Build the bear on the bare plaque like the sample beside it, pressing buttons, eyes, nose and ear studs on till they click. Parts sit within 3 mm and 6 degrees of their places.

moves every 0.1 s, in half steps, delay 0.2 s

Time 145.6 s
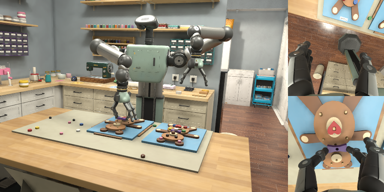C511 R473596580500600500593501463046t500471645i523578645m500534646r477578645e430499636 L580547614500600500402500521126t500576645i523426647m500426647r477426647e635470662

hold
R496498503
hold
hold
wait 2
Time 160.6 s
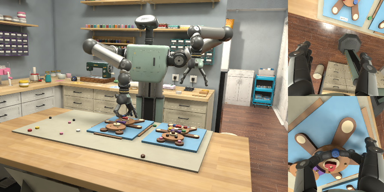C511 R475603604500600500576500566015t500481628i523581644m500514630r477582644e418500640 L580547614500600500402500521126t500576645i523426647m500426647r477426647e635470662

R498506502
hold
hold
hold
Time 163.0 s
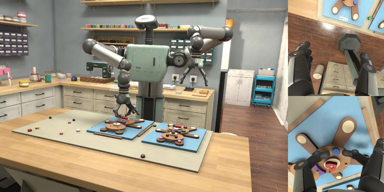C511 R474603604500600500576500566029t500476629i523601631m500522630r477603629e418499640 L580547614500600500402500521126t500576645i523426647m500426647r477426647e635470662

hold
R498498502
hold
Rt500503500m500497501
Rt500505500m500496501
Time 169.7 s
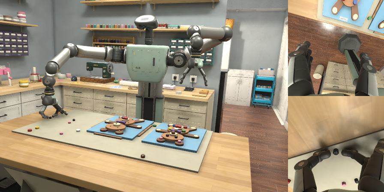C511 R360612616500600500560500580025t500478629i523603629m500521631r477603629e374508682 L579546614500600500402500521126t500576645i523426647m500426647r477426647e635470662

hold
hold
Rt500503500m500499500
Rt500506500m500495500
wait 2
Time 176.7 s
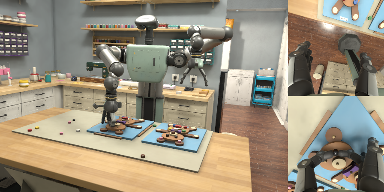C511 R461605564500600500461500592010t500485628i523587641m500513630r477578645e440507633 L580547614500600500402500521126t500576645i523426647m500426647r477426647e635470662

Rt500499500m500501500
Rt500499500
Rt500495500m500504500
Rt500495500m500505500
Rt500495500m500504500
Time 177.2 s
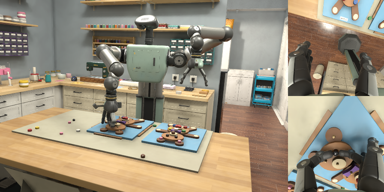C511 R461605564500600500461500592014t500483628i523587641m500514630r477578645e440507633 L580547614500600500402500521126t500576645i523426647m500426647r477426647e635470662

Rt500498500i500507495r500511494
Ri500508494r500517490
R498496502i500508494r500517489
R496492501i500509493r500514490
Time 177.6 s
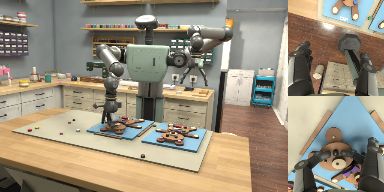C511 R461605564500600500461500592022t500479628i523589640m500519630r477583643e440507633 L580547614500600500402500521126t500576645i523426647m500426647r477426647e635470662

R496486503i500509493r500510492
R499480504
R499476504
R499480504r500502498
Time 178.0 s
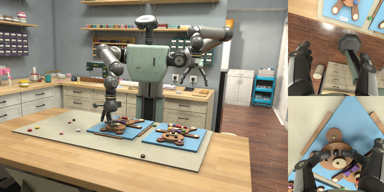C511 R460603564500600500461500592023t500479628i523600631m500519630r477600632e439506633 L580547614500600500402500521126t500576645i523426647m500426647r477426647e635470662

hold
hold
hold
R498498502t500503501m500497501
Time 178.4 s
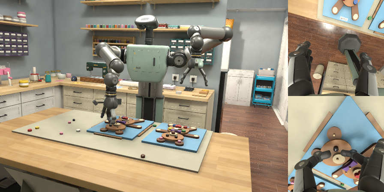C511 R460600564500600500461500592023t500479628i523602630m500519630r477602629e439504633 L580547614500600500402500521126t500576645i523426647m500426647r477426647e635470662

Rt500505501m500496501
Rm500495500
Rt500504500m500495500
Rt500504500m500495500
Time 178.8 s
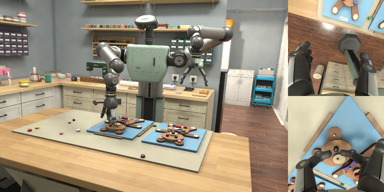C511 R460600564500600500461500592017t500481629i523602630m500516631r477602629e440505633 L580547614500600500402500521126t500576645i523426647m500426647r477426647e635470662

Rm500495500
Rt500504500m500495500
Rt500504500m500495500
Rt500504500m500495500
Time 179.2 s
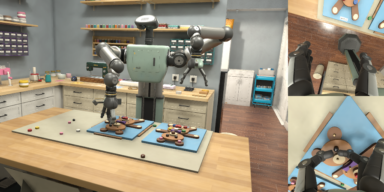C511 R460600564500600500461500592008t500485630i523602630m500511631r477602629e440505633 L580547614500600500402500521126t500576645i523426647m500426647r477426647e635470662

Rt500505499m500495499
Rt500505499
Rt500505499m500498500
Rt500500499m500499499
Rt500501498i500498501m500496498r500496503
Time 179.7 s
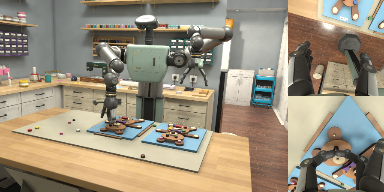C511 R460600564500600500461500592000t500490630i523602630m500505631r477602629e440505633 L580547614500600500402500521126t500576645i523426647m500426647r477426647e635470662

R498500502t500501498i500497503r500495504
Ri500496503m500496498r500495504
R499502504t500502499i500494505r500496503
R499504504r500496503
R499510504i500495504r500496503
R499518504i500497502
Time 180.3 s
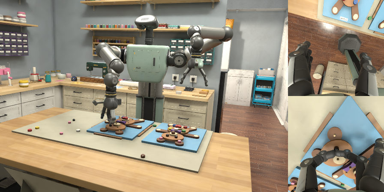C511 R460601564500600500461500592000t500490629i523598633m500504630r477597633e440505633 L580547614500600500402500521126t500576645i523426647m500426647r477426647e635470662

R499524504r500497503
R499530504t500505498m500492497r500497502
R499530504t500508496i500497502m500487493r500495504
R499530504t500509496i500494504m500485493r500494504
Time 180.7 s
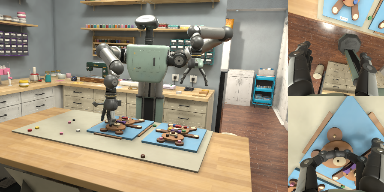C511 R460603564500600499461501592000t500490628i523593637m500505629r477594636e440506633 L580546614499600500402500521126t500576645i523426647m500426647r477426647e635470662

R499522504i500493504r500493504
R499506504i500493504m500486495r500494504
R498500502i500494503r500494503
R500500502i500494503r500495503
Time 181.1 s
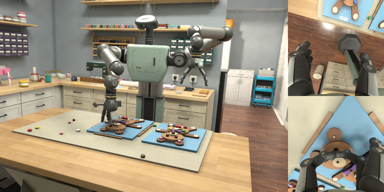C511 R460603564500600499461501592000t500492625i523588640m500504627r477588640e440507633 L580546614499600500402500521126t500576645i523426647m500426647r477426647e635470662

Ri500494503r500497501
Ri500495502r500497501
hold
R495496507500502500500t500506497i500501500m500488494r500499500
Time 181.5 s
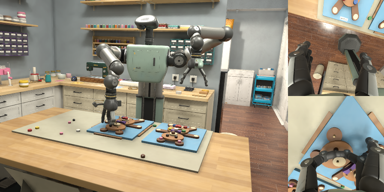C511 R460603564500600500461500592000t500492627i523581644m500504628r477582644e440506633 L580547614500600500402500521126t500576645i523426647m500426647r477426647e635470662

R484486515500506498500t500499499i500510495m500498498r500509495
R464480528500518498500t500490502i500518490m500511501r500514492
R438482546500534500500t500487501m500517501r500518488
R415488562500550500500i500513491r500516489
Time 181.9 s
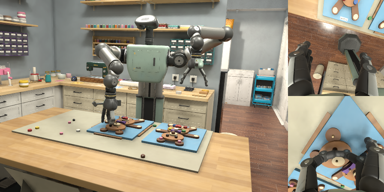C511 R459602565500600500463500593000t500491628i523581644m500504629r477581643e437505633 L580547613499600500402499521126t500576645i523426647m500426647r477426647e635470662

R404494570500564498500i500507494
R398498573502574498500i500505496e391498555
R402500572502576500500i500504496
R402498572502576500500
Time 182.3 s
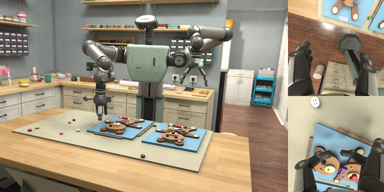C511 R442599576500600499498501600022t500480629i523598633m500519630r477601630e414502641 L580546614499600500402499521126t500576645i523426647m500426647r477426647e635470662

R402498572502576500500i500504496e421494567
R402502572502574500500e430494570
R404504572500568500500i500504496e434508571
R411510565500554500500e444512567
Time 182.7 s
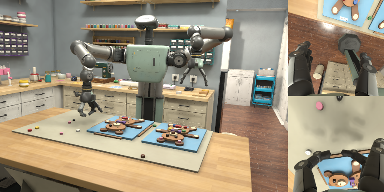C511 R420599592500600500553500585025t500478629i523599633m500520630r477602629e393502656 L580547614499600500402499521126t500576645i523426647m500426647r477426647e635470662

R427520552500534500500
R449530536502520500500
R476536518502508500500
R493530507500502500500i500504496
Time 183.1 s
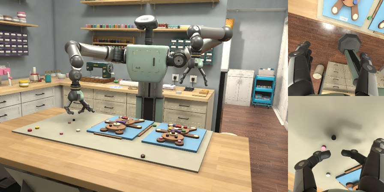C511 R400603606500600500583500555025t500478629i523598633m500520630r477602629e379505673 L579546614500600500402500521126t500576645i523426647m500426647r477426647e635470662

R500514502
hold
hold
Ri500504496
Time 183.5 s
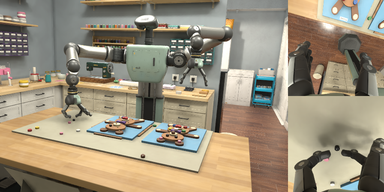C511 R398608607500600500585500553025t500478629i523598633m500520630r477602629e378507673 L580547614500600500402500521126t500576645i523426647m500426647r477426647e635470662

hold
hold
R502498500
Ri500504496
R502500502
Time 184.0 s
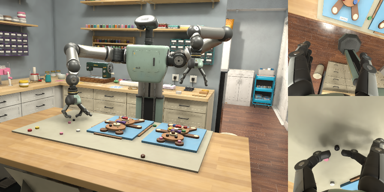C511 R398608607500600500584500554025t500478629i523598633m500520630r477602629e378507673 L580546614500600500402500521126t500576645i523426647m500426647r477426647e635470662

hold
hold
Ri500504496
hold
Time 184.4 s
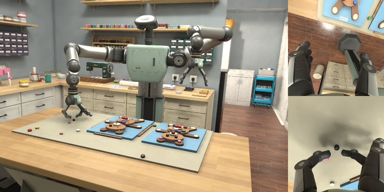C511 R398608607500600500584500554025t500478629i523597634m500520630r477602629e379507672 L580546614500600500402500521126t500576645i523426647m500426647r477426647e635470662

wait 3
R501504506i500504497
R501512508
R501516508
R501514504i500504496
R500512502
R500512500i500504497
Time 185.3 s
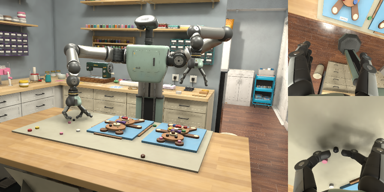C511 R399610608500600500584500554025t500478629i523599632m500520630r477602629e378508673 L580546614500600500402500521126t500576645i523426647m500426647r477426647e635470662

R500508502
R500504502
Ri500501499
hold
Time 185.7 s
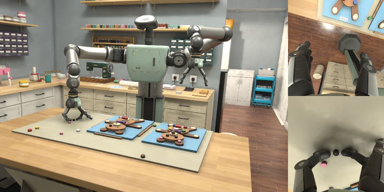C511 R398613608500600500584500554025t500478629i523601630m500520630r477602629e379510672 L580546614500600500402500521126t500576645i523426647m500426647r477426647e635470662

hold
Rt500503500m500497500
Rt500505500m500496500
hold
Rm500496500
Rt500503501m500496501
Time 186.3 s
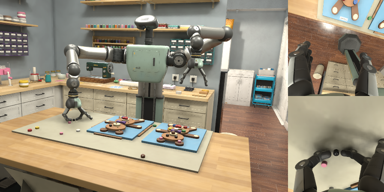C511 R398613608500600500584500554021t500480628i523603629m500518630r477602629e379510672 L580547614500600500402500521126t500576645i523426647m500426647r477426647e635470662

Rm500496501
Rt500503500m500495500
Rt500504500m500495500
Rt500499500m500499500
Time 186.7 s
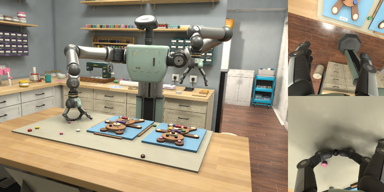C511 R398613608500600500584500554015t500483629i523603629m500515631r477602629e379510672 L580546614500600500402500521126t500576645i523426647m500426647r477426647e635470662

Rt500503498i500498502m500495497r500499501
Rt500506496i500494505m500489494r500496503
Rt500509495m500486491r500493506
R501490504i500494505m500487492r500493505
